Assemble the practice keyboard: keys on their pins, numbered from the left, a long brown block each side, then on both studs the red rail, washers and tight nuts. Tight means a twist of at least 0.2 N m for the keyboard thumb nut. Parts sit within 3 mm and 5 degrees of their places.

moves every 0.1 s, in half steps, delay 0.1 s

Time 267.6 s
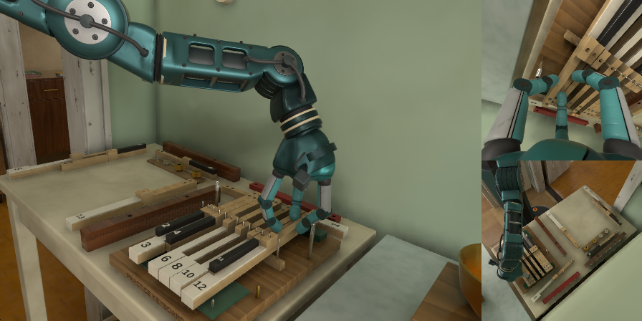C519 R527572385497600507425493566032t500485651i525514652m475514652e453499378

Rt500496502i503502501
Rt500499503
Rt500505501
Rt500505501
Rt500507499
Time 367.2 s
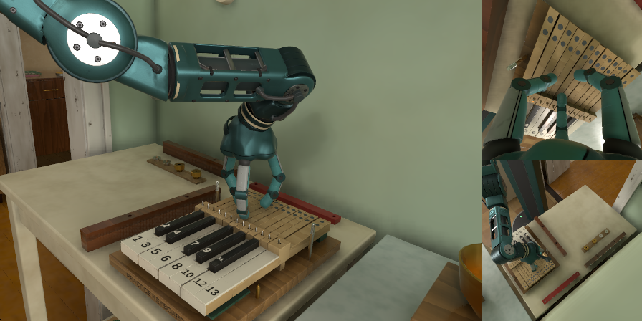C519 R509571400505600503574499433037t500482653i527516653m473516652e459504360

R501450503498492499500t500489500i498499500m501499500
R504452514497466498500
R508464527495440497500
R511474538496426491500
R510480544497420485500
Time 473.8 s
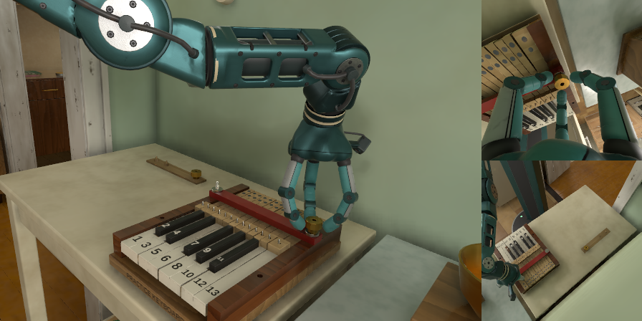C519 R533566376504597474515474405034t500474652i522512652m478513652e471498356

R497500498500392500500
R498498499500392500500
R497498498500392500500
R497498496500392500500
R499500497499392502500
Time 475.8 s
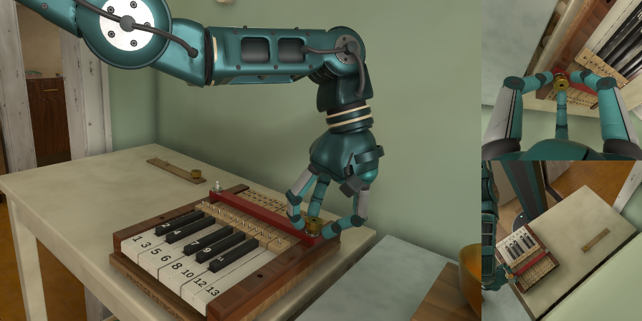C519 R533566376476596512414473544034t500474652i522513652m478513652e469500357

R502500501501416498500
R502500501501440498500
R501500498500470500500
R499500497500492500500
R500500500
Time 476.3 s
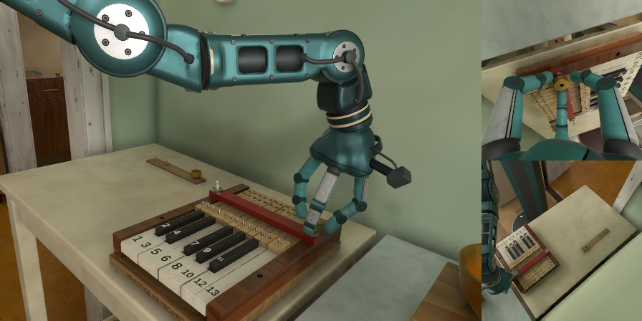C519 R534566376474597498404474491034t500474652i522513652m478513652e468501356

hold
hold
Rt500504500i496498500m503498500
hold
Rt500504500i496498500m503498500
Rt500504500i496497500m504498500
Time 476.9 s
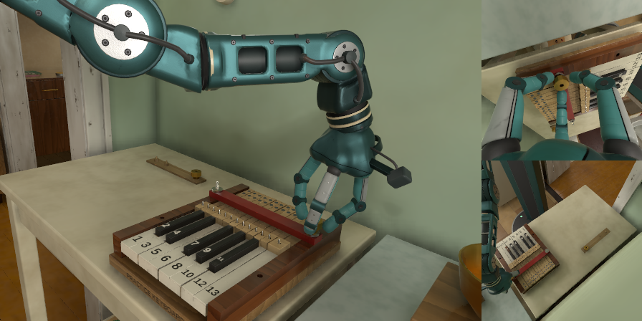C519 R534566376474597498404474491028t500478652i519511652m480511652e468501356

Rt500504500i496497500
Rt500499500i496497500m504498500
Rt500502499i497498498m503499499
Rt500507497i491495495m509495496
Rt500513494i486492491m514492492
Rt500513494i484491491m515491491
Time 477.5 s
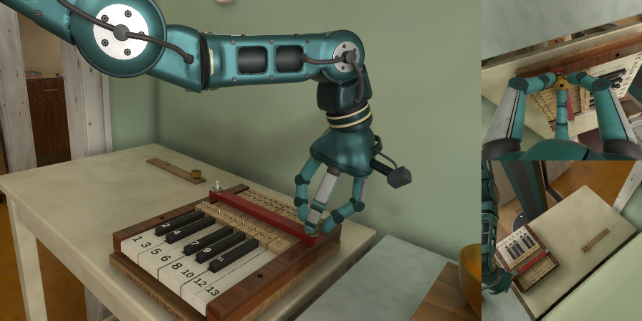C519 R534566376474597498404474491021t500480652i516509652m483510652e468501356

R500498500500510500500
R499498497500536500500
R499498497500564500500
R499498497500588500500
R497498496500602500500
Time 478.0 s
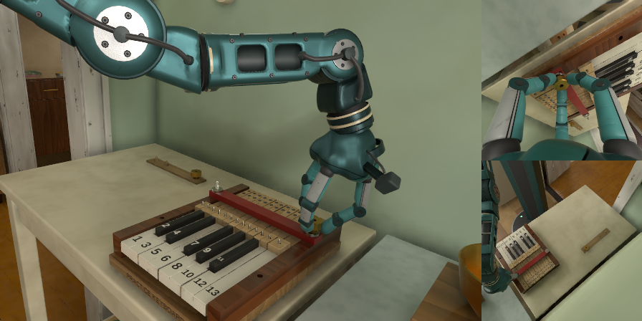C519 R533566376475597507406474524021t500480652i515509652m484509652e468502356

R497498496499610502500
R497498496499610502500
R497498496500608500500
R497498498500610500500
R497498498500610500500
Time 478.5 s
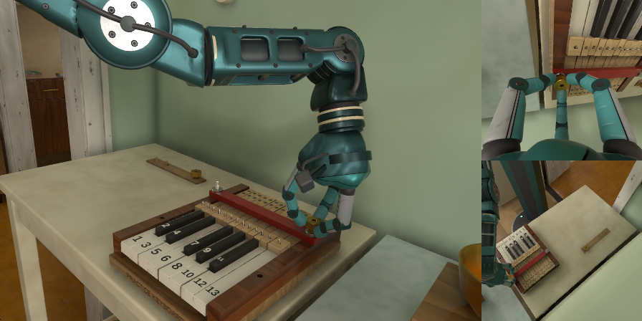C519 R533566376493597525472474592021t500481652i515509652m483510652e469499358

R497498498501608503500
R497498498501608503500
R496498500502610501500
R496498500502610501500
R496498500502610501500
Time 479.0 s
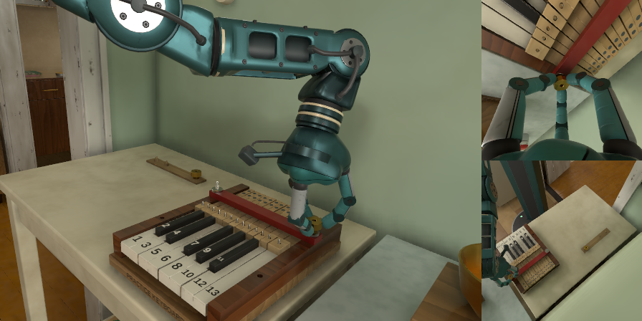C519 R533566376520597517572474564021t500481652i515509652m484510652e472494358

R497498501502610501500
R497498501502610501500
R497498501502610501500
R497498501502610501500i485491492m514491492
R499498502503610499500
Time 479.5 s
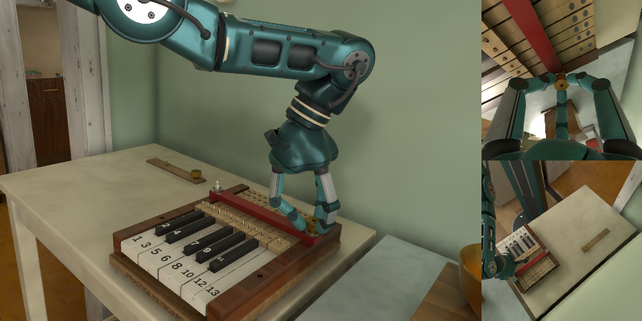C519 R533566376525597494595474481021t500481652i516509652m484509652e473492358

R500498500503610499500i485490491m514491492
R500498500503610499500i485490491m514491492
R500500500503610499500i485490491m513491492
R500500500501610498500i485490491m513491492
R500500500501610498500i485490491m513491492
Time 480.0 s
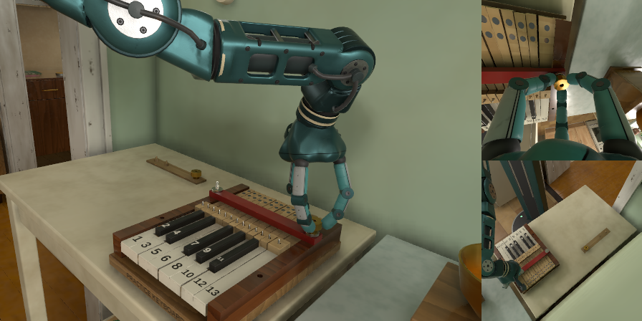C519 R533566376508597475532474409021t500480652i515509652m484509652e472496356

R501498498501610498500i486490492m513491493
R501498498501610498500i486490492m513491493
R501500498501610498500i486490492m513491493
R501500498501604498500i486490492m513491492
R501498498499586497500i486490492m513490492
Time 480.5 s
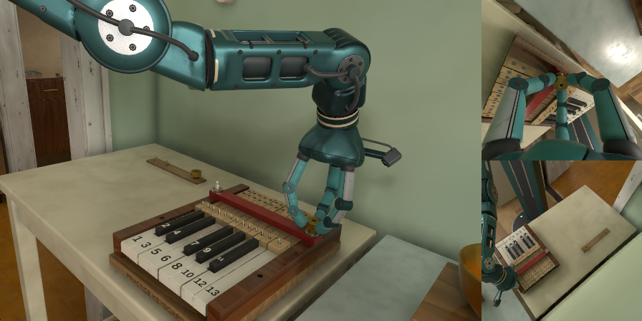C519 R533566376481597482432474431021t500480652i515509652m484509652e469500356

R501500498499560497500i487490492m513490492
R500500500499530497500i487490492m513490492
R500498500500510500500i487490492m513490492
Ri487490492m513490492
Ri487490492m513490492
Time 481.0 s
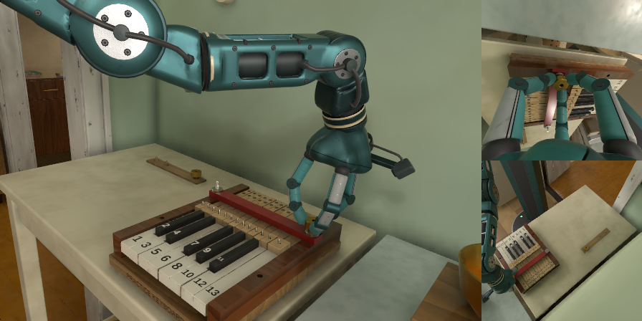C519 R533566376477597488415474453020t500480652i515509652m484509652e469501356

Rt500508497i492494495m508494495
Rt500501499i499499499m502499499
R500498500500496500500t500499500i501500500m499500500
R499500502500488500500t500498500i501501500m499501500
R499500502500476500500t500498500i501501500m499501500
R499500502500456500500t500497500i502501500m498501500
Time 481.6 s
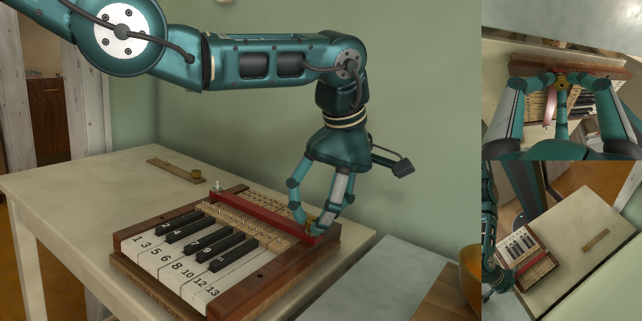C519 R533566376478597487419474448025t500478652i517510652m482510652e469501356

R497500501500434500500t500497500i502501500m497502500
R497500501500414500500t500498500
R496500503500398500500i503502500m498501500
R497500501500392500500i503502500m498501500
R496498500500392500500
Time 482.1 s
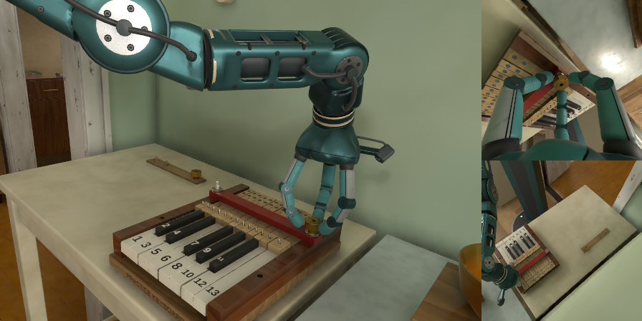C519 R533566376491597476467474409031t500475652i520511652m479512652e469500356

R497498498500394500500
R497500498502392501500
R497500498501392503500
R499500497499392502500
R499498497500392500500
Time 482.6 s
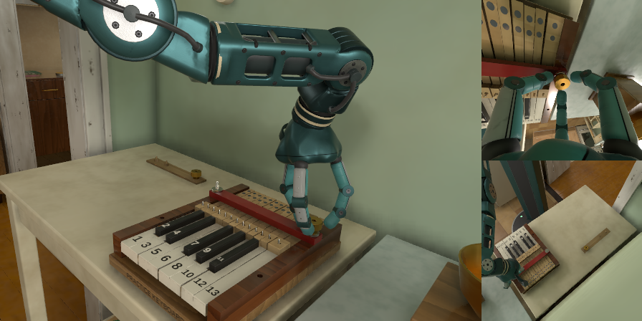C519 R533566376516597480560474424034t500475652i522513652m478513652e472496356

R497498498500392500500
R497500498500394500500
R499500497500394500500
R500500496499392502500
R501500498497392501500
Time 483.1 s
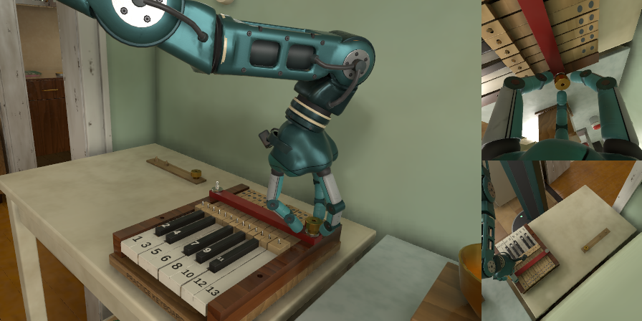C519 R533566376526597506594474521034t500475652i522513652m478513652e473492358

R501498498500392500500
R501500498500392500500
R503500499500392500500
R503500499500392500500
R503500499498392499500
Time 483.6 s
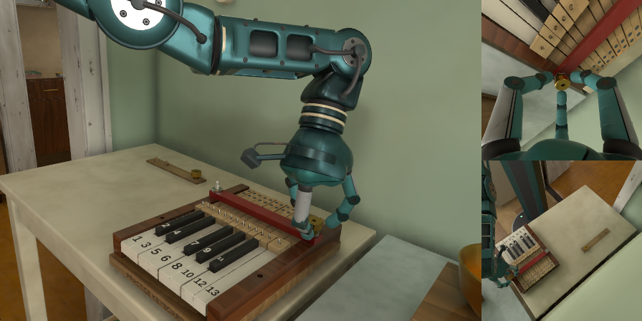C519 R533566376508596525531474591034t500475652i522513652m478513652e472495358

R503500502498394499500
R503500504500394500500
R503500502501392498500
R502500501501392498500
R502500501500392500500
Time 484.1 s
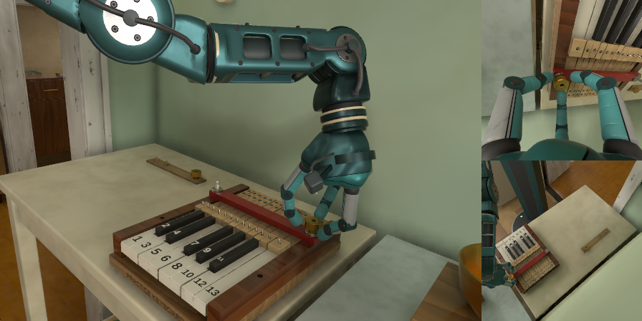C519 R533566376484597520439474574034t500475652i522513652m478513652e469500357

R503500504500394500500
R503500504501400498500
R501500503501416498500
R500500500501440498500
R501500498500470500500
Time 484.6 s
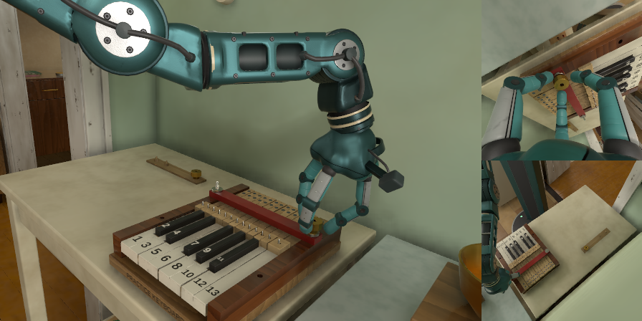C519 R534566376474597501404474504034t500475652i522513653m478513652e469501357

R499502497500492500500
R500500500
hold
Rt500503500i496498500m503498500
Rt500504500
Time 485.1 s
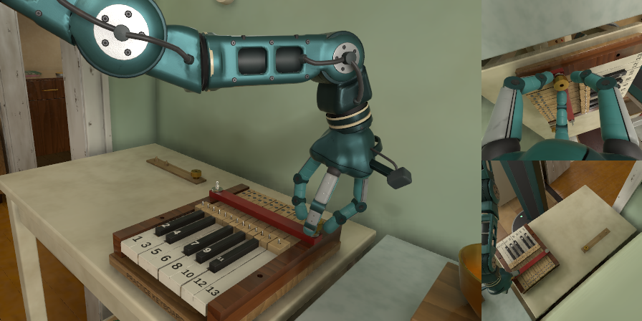C519 R534566376475597498404474491034t500475652i522513652m478513652e468501356

Ri496497500
Rt500504501i495497500m504498501
Rt500499500m504498500
Ri495497500m504498500
Rt500504498i496498498m504498498
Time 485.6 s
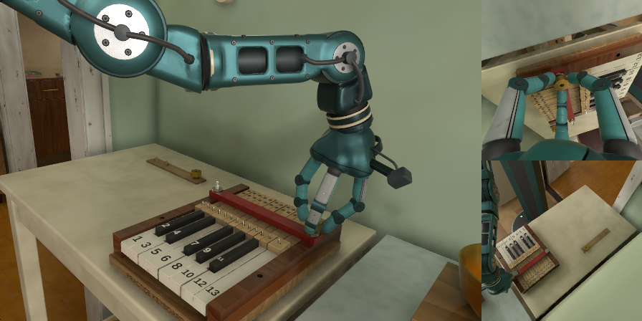C519 R534566376474597498404474491024t500477652i516509653m482510653e468501356

Rt500514495i484491491m515491492
Rt500523490i474485482m526485483
Rt500526486i469482476m531482477
R498500499500510500500i470483477
R498498499500536500500t500523487
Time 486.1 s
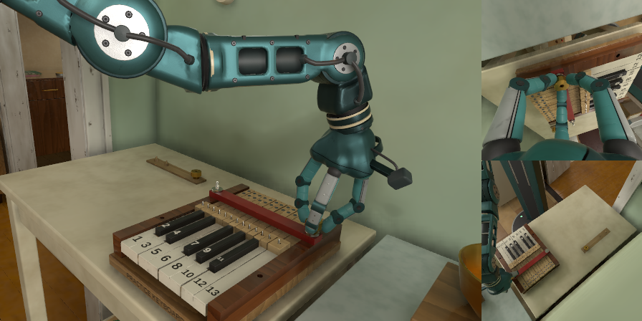C519 R534566376475597499403475494019t500482651i514508652m483510652e468502356

R498498499500564500500i471484478
R497498498499588502500
R497498498499604502500
R497498498500610500500
R497498498500610500500
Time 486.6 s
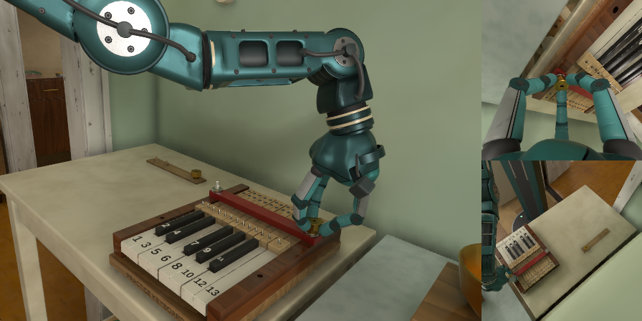C519 R533566376482597518430474567019t500482651i514508652m483510652e469501357

R496498500500608500500i471485479m532483477
R496498500499610502500i471485479m532483477
R497498501499610502500i471485479m532483477
R497498501501608503500i470485479m532483477
R497498501502610501500i470485479m532483477
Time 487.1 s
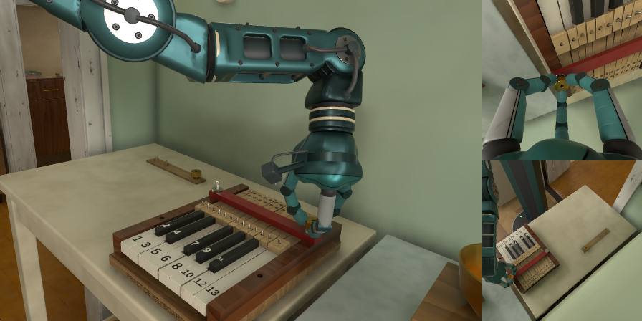C519 R533566376506597525521474594019t500482651i514508652m483510652e471496358

R497498501500610500500i470485479m532483477
R497498501500610500500i470486479m532483477
R499498502502610501500i470486479m532483477
R500498500503610502500i470486479m532483477
R501498498502610501500i470486479m532483476
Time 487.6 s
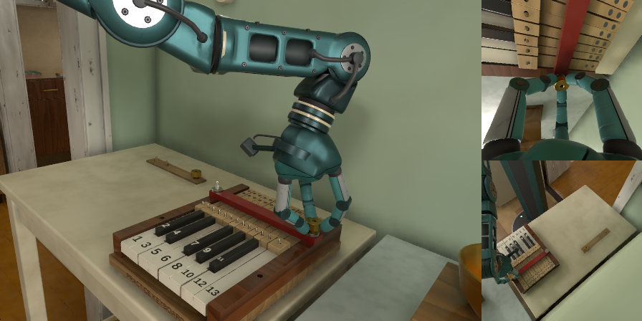C519 R533567377525597507592474530019t500482651i514508652m483510652e473493358

R501498498502610501500i470486479m533484476
R501498498502612501500i470486479m533484476
R501498498503612499500i470487479m533484477
R502498497501612498500i470487479m532484477
R500498496501612498500t500521489i470487480m533484477
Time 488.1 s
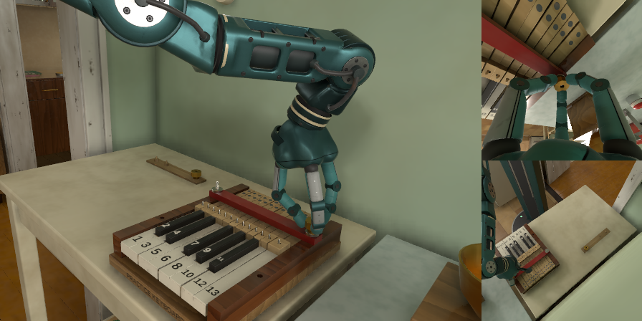C519 R533566377519596482573474437019t500483650i514508652m483510653e473494357

R500498496503612499500i470487479m533484476
R500498496503614499500i469488479m534484476
R504500500501612498500i468487478m532485476
R509500500499612497500i465485477m529487479
R511500497499614497500t500520489i464484477m528488480
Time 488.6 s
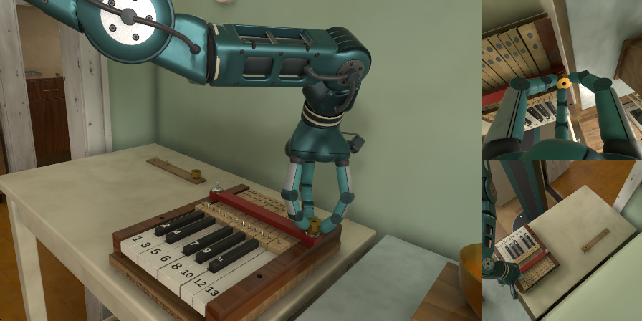C519 R532566377497597474495474404019t500484651i519511653m487508651e471498356

R510498494500614496500i463484476m528489480
R514498492498606495500i462483475m524492484
R511502492499588497500i462483473m524492484
R508504490499564497500i462483474m523493486
R509506491497534496500i462482472m519496489
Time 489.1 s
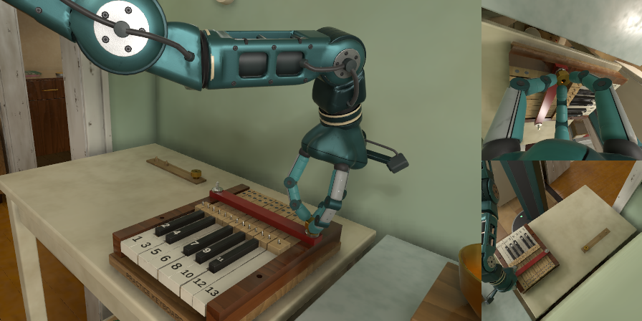C519 R532565378477597488418474448015t500482651i519511653m494504647e468501356

R511506488t501522488i464482475m517497490
Rt501522488i464482475m517498491
Rt501522488i464482475m517498491
Rt501514493i477488487m510498495
Rt500502499i496498499m502500499
Rt500499500i501500500m499500500
Rt500499500i501501500m498501500
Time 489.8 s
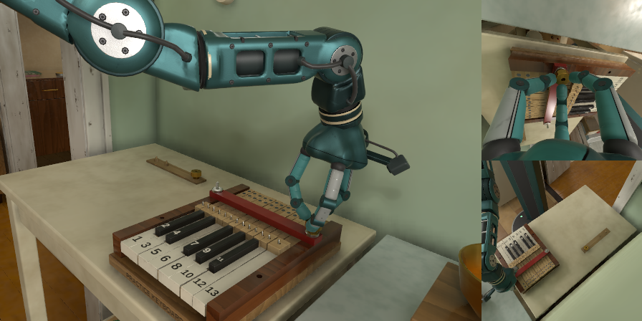C519 R532565378477597488416474452016t500481651i520511654m494504647e468501356

Rt500499500i501501500m498501500
R505508491t500499499i502501499m500500499
Rt500494500i504502499m494504501
Rt500494500i503502499m490506503
Rt500496501i502501500m487508505
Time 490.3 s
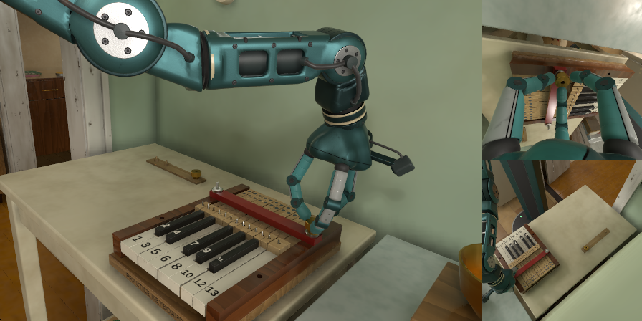C519 R533565377477597488415475453026t500476652i523513653m487507647e469501356

Rm487508506
Ri499500500m494503503
Rm500500501
Rm503499499
hold
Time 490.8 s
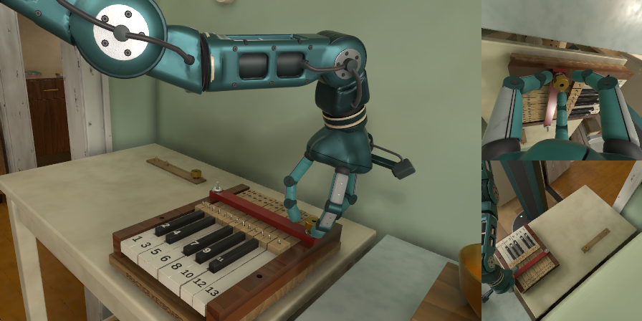C519 R533566376477597488416474453038t500474652i524514653m475514653e468501356

hold
Ri499499500m501499500
R500500500500498500500
R500500500501492498500
R499500502502482497500
R497500501504464493500
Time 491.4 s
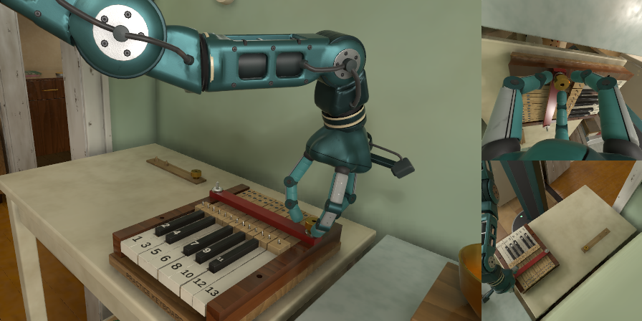C519 R533566376479597487418475449036t500474652i523513653m477513653e468503356

R497500498508446490500
R495502497512424491500
R497502498516408491500
R497502496520402493500
R500502496521404496500
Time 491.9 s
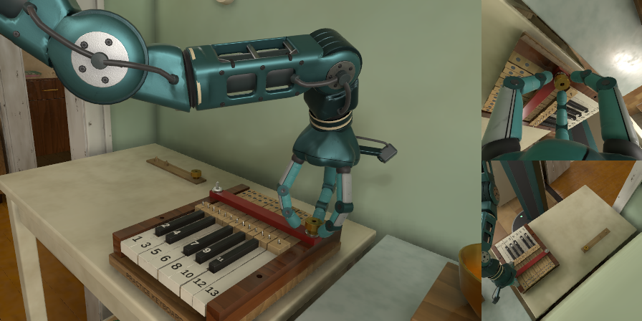C519 R533567376494599488457486411035t500474652i522513653m477513653e465508351

R502500497517416498500
R501500498513436501500
R498500499508464502500
hold
hold
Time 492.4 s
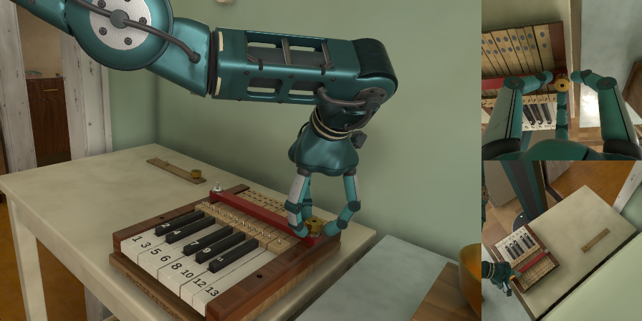C519 R533567376500600501522501403035t500474652i522513653m477513653e473498347

hold
hold
hold
R503500499
hold
hold
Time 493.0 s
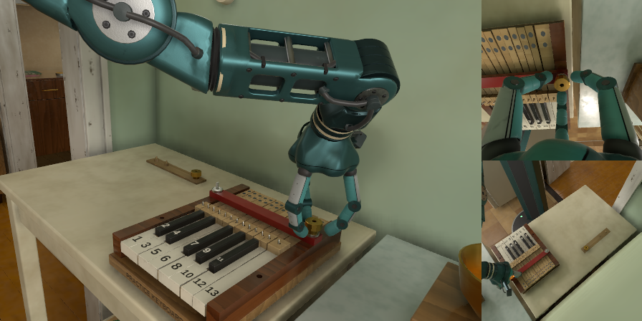C519 R533567376500600500522501402035t500474652i522513653m477513653e473497347

R500500500
hold
hold
Rt500505500i495497500m505497500
hold
Ri495497500
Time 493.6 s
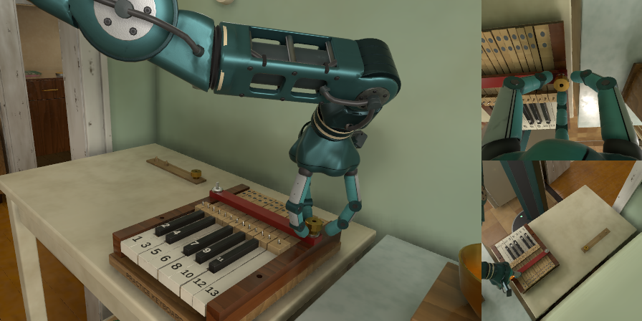C519 R533567376499600500522501402031t500476652i521512653m479512653e473496348

Rt500505500i495497500m505497500
Rt500505500i495497500m505497500
Rt500500501i499499499m505497500
Rt500505497i492495495m507496496
Rt500515492i480488487m519489488
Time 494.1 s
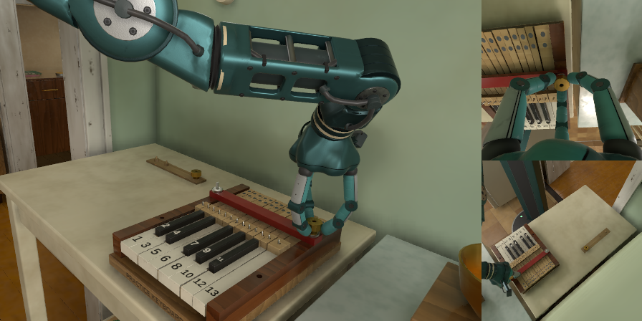C519 R533567376500600500522501402023t500480653i517510654m483510654e473496348

Rt500519490i475486485m522487485
hold
R500498500498508499500i477486486
R500498500500524500500
R500498500500540500500
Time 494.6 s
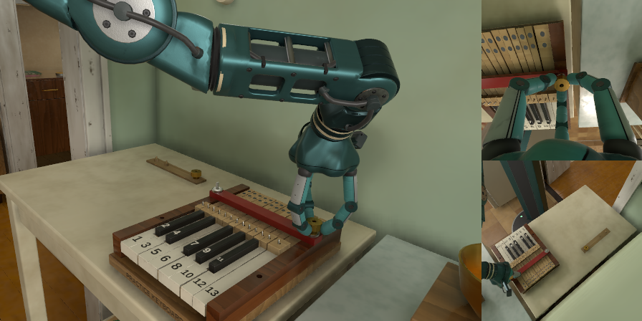C519 R533567376500600500517500402019t500481652i516509652m485509652e471500347

R500498500500554500500t500519490i474485483m523487484
R501500498500562500500t500521489i471483480m526485482
R498500499500566500500t500523487i469482477m530483478
R496500500500566500500i471483478m532482476
R496500503501566498500i472484479m531482477
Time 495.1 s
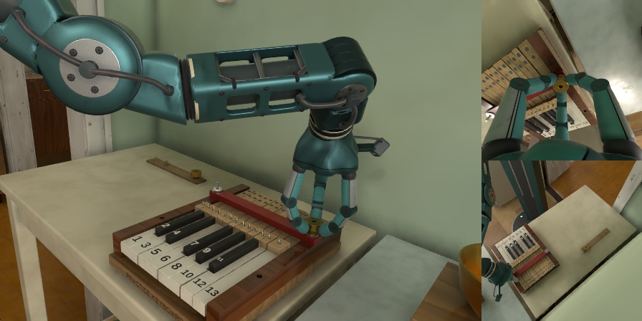C519 R533567375499600500465500406018t500481652i514508652m485509652e462513347

R500500504501566498500t500525486i473484480m528484479
R503500504500566500500
R503500502497562501500t500526485i471482478m527484480
R501500498498552499500
R498500499500534500500t500522488i470482478m529483479
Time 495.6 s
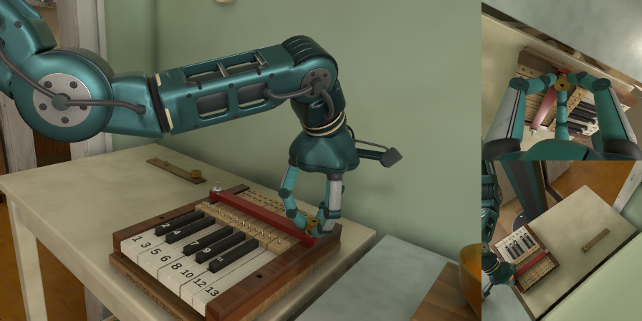C519 R534567376500600500420500440019t500483651i515509652m484509652e455518349

R497500501500516500500
hold
hold
Rt500517491i478487485m524486485
Rt500506497i492495496m509495496
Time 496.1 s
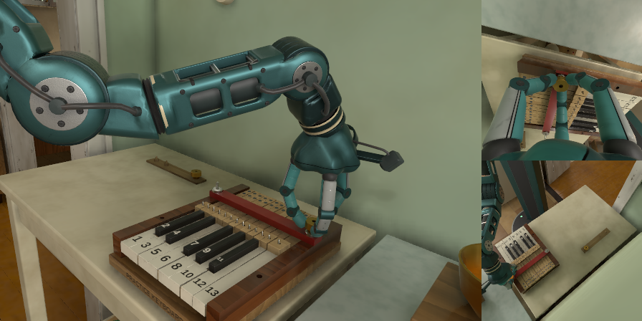C519 R533567375500600500414500448019t500482651i514508652m484509652e455519350

Rt500499500i501500500m499500500
Rt500499500
Rt500499500i501501500m498501500
Rt500499500i501501500m498501500
Rt500495500i505503500m495503500
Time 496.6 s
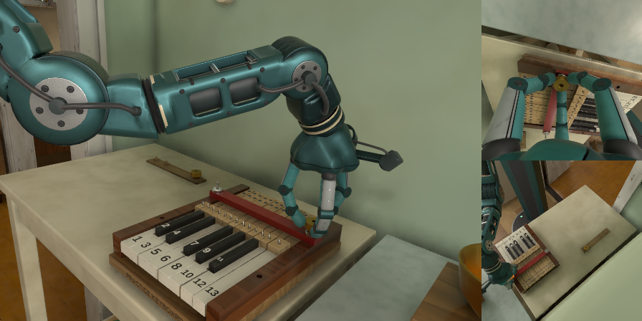C519 R533567376500600500414500449024t500479652i517510652m482510652e455519350

Rt500494500i507504499m495503500
Ri506503500
Rt500498501i503502500
hold
hold
R500474500500498500500
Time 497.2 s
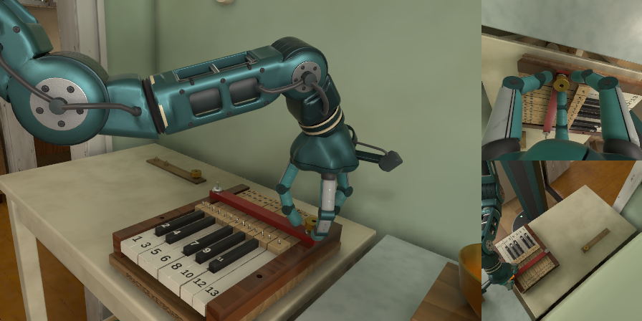C519 R533567376500600500414500449037t500473652i523514652m477513652e455519350

R499448502499490502500
R499446511497464505500
R496460520494438510500
R491472529494422510500
R487480536496414507500
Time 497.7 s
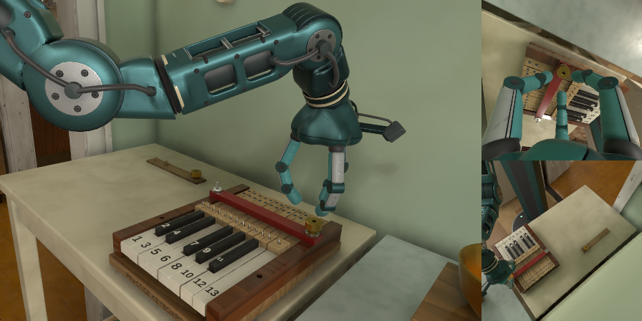C519 R532557378497600497430496429037t500474653i523514652m477513652e460514351

R484488541500414504500
R483492543502414501500
R481496547503414499500
R480500548504414497500
R479504550505414496500
